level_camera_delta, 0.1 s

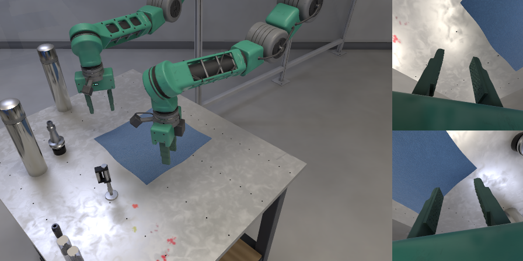R -310 635 866, 1 100 0, -97 1 -24, 55. L -74 639 652, 1 100 0, 25 0 97, 45. Base. Camera 770, 0 64 77, 100 0 0

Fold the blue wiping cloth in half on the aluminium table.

R486532503500469501471 L460532517500531501481 B500500500
